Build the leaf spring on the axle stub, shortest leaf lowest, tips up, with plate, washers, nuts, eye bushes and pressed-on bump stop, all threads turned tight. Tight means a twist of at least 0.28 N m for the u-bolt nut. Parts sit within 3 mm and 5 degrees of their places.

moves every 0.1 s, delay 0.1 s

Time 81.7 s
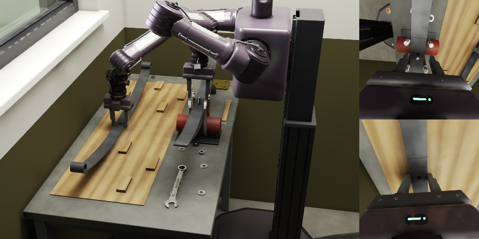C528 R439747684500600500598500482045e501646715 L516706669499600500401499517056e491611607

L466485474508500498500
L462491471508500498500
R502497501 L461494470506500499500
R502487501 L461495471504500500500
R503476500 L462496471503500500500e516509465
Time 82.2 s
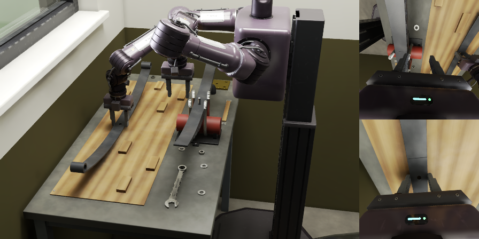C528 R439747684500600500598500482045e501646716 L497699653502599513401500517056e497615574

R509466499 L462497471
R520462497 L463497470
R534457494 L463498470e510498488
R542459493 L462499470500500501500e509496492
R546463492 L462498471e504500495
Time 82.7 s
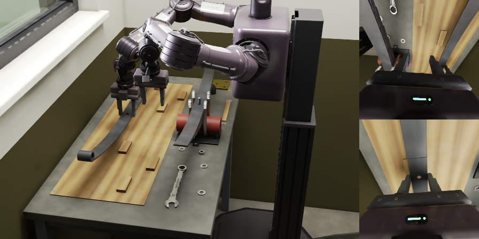C528 R449732683500600501598501481045e503636725 L475698636503599515401500517056e505618559

R547467492 L462499471500500500500e500503498
R546467491 L461499471501500500500e498503500
R546467491e511479512 L460499470502500500500e497503501
R547466490e511477509 L462498471505500500500e497503502
R548466490e513473506 L463498472507500499500
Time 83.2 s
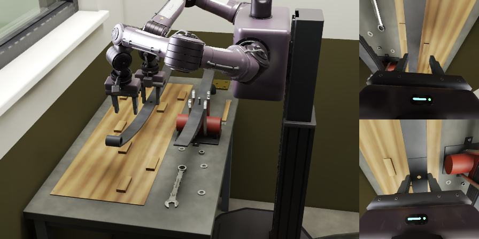C528 R474717678499600500598501480045e509624739 L453698619504598519402500517056e507619557

R548467491e514472502 L464498474509500499500
R547468491e514476504 L466498476511500499500
R548470491e511481501 L473498481510500499500e488510509
R549473489e513477497 L481498487508500499500
R550481490e511481495 L491499495
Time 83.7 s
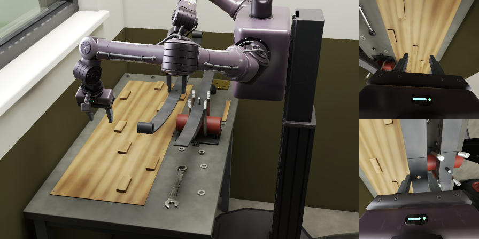C528 R499703674499600500598501480045e516612743 L435697605506593536402500518056e504622558

R549489491e506489494 L499498499
R538497493e500497493 L502498501
R524501495e497501493
R511500497e498502495 L501500501500500500500
Re501499498
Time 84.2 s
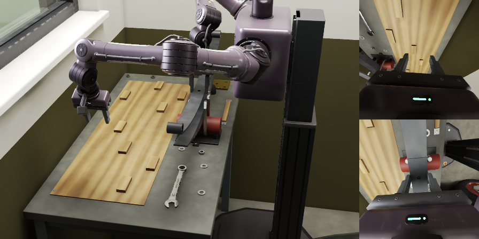C528 R519703671499600500598501481045e518607740 L433697604506592538402500518056e503623559

hold
hold
hold
hold
hold
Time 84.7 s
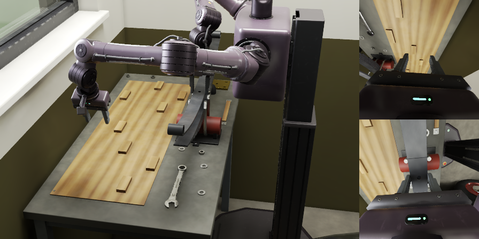C528 R519703670500600500598500481045e517608740 L433697604507592538402500518056e503623559

L502498502
hold
hold
hold
R502499500
R502506500
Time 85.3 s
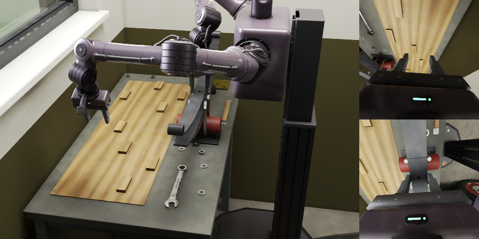C528 R519703670500600500598500481045e517608740 L433697605507592538402500518056e503623559

R501509500e495506494
R501507501e496505494
R502501501e499501496
Re500499498
hold
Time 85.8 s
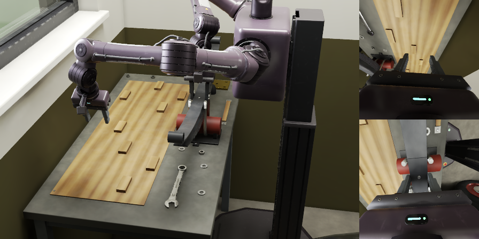C528 R519710670500600500598500481045e515611738 L433697605507592538402500518056e503623559

hold
R501500501
R501506501
R501506501
R501508500501500500511e497502495
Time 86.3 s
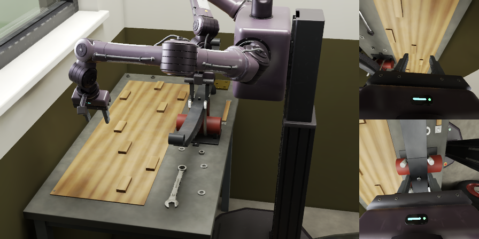C528 R519713670500600500598500482045e514612738 L433697605507592538402500518056e503623559

R502504500
hold
hold
hold
hold
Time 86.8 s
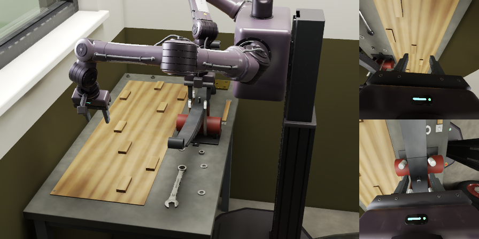C528 R519715670500600500598500482056e513613736 L433697605507592538402500518056e503623559

hold
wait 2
R501499501
hold
hold
R501495501e500496501 L502494501e497495503
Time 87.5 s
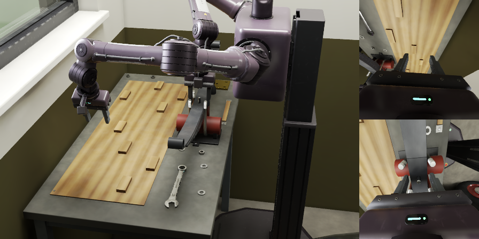C528 R519715670500600501598500482056e513613736 L433697605507592538402500518056e503623559

R501487501e500488501 L502487501e497487503
R502479501e500481501 L502479501e497481503
R502475500e501478502 L502474501e497478504
R502476500e501479502 L502475500e497479504
R501478501e500481501 L501478500e497480504
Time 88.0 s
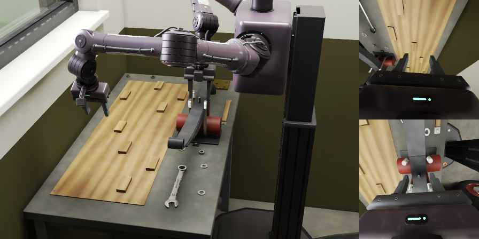C528 R519707670500600501598500482056e513605737 L433689605507592538402500518056e503616559

R501479501e500480501 L501479501e497480504
R501481500e500481500 L501480501e497481503
R501482501e499482500 L502481501e497482503
R501485501e498484499 L502485501e497483502
Re497490499 L502492501e497489502
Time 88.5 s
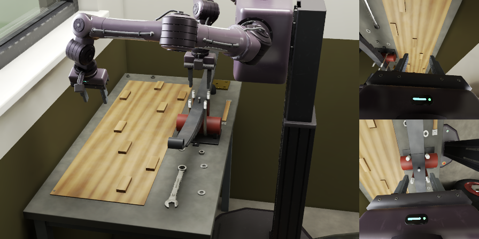C528 R519696670500600501598500482056e513595737 L433678605507592538402500518056e503605559

R502498500
hold
R501499501
hold
hold
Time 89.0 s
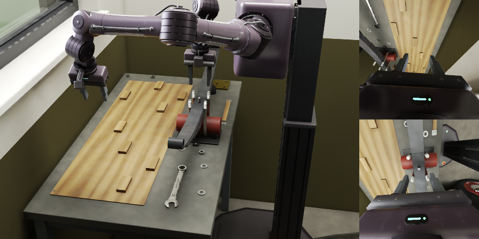C528 R519694670500600501598500482056e513592736 L433676605507592538402500518056e503602559

B492500500
B478499500
B463499499
B451498499
B445498499
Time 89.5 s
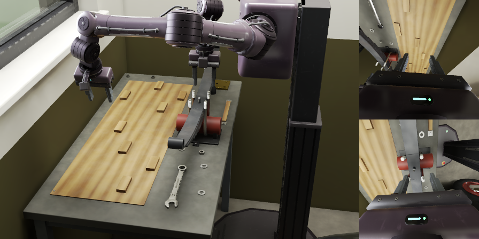C528 R526695669501600501598499481056e521592735 L440677604507592538402500518056e512602557

B446498499
B454498499
B466498499
B483499500
hold
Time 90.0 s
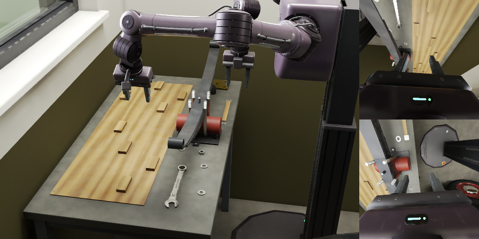C528 R555694666499600501598501481056e548592732 L469675600506592539402499518056e536602555

hold
hold
hold
hold
hold
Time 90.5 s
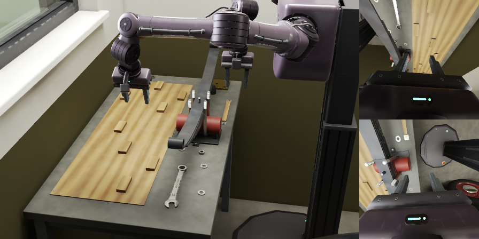C528 R553694666500600501598500481056e548592732 L467677601507592538402500518056e537602555

hold
hold
hold
hold
R502510507500500500507 L515503498
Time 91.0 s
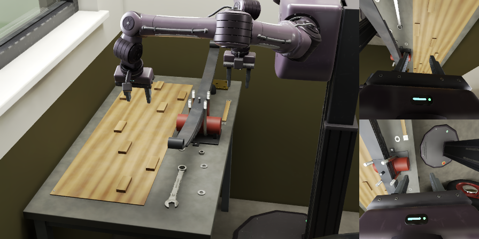C528 R554694666500600501598500481056e549592731 L468676601507592538402500518056e538602555

R502523513500500500519 L528508494500500500495
R502533518 L538513491
R501540522500500501532 L544516489500500500492
R500543525e495524512 L548519489
R500543526500501501523e497524513 L549518489
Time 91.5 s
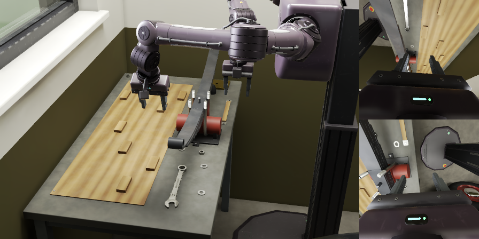C528 R554708673500600501598500481078e546600735 L484682597507592538402500518055e549608542

R500540530499503501500e501524518 L549518489500500500497
R501536534499505501500e508529533 L549518489500500500494
R501529539498509502500e522538552 L548519490
R503522544497513503500e540539565 L547521490500500499496
R503512549496516504500e556530566 L544525492500497500500
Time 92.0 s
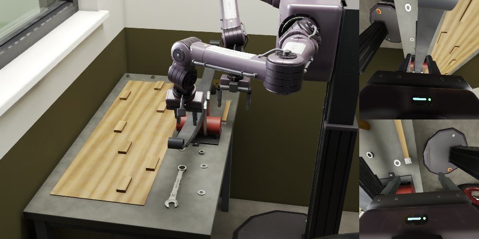C528 R553729690499600499596501473101e549617751 L510693591506592539402499518042e570623529

R503506551496518504503e565516557 L539532493499493500500e538520493
R503502549496519504500 L529539495499489499500e529502495
R502500548496519505500 L520545498499486499500e519496498
R502500548496519505500e584511529 L511550504499481500500
R502500549496520504500e587517519 L503549509498477500500
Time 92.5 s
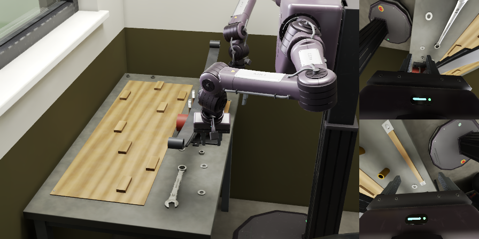C528 R554733717490599493582504443101e585625781 L528712588501592538400500502038e589632525

R503501553496521504500 L501542515498473499500e482492500
R503500553496520504500 L499534520498469499500e474491502
R502500551496520504500 L498526524499467499500
R502500551496520504500 L497518525499467500500
R501501552496521505500 L498512526498467499500e462505511
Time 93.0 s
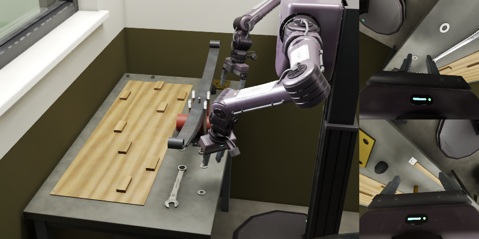C528 R554733744479597491555503416104e624629785 L527733597484594531413501451038e580629526

R499502551496522506500 L498508528499468499500e457510515
R496504551497524507500 L498506528499468499500e453513520
R493506551498526507500 L497504526499469499500
R490508549499526507500 L498503521499475499500
R489509546500525507500 L498502515499482499500
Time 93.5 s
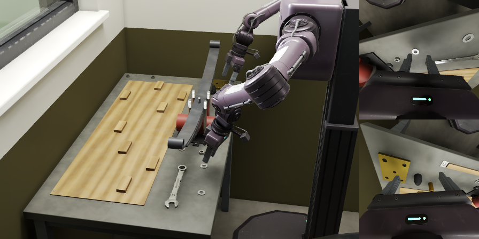C528 R552735773466594496513501401104e639629781 L525738612472595514456500410038e556635535

R491508537500522507500 L500501507500490500500
R494505526500516505500e489497505
R497501512501509503500
R499500502
hold
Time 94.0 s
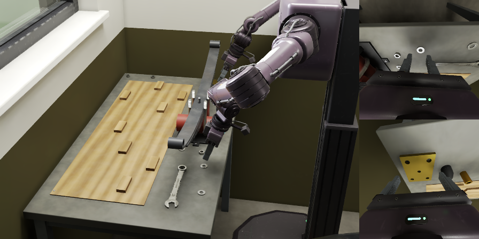C528 R547739791457590509479500402104e635628783 L525739616470595509472500404038e548638541

hold
R501499499
hold
hold
R500498497 L500501497
L499501497500500499500
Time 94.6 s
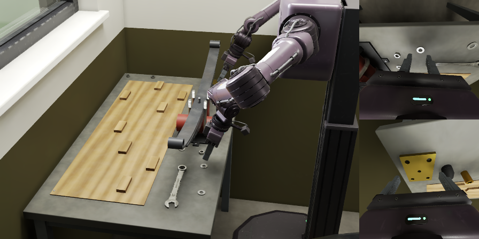C528 R547739791457590510478500402104e635628783 L524739616470595509472500404038e547638541

hold
hold
hold
R496507501
R492515503
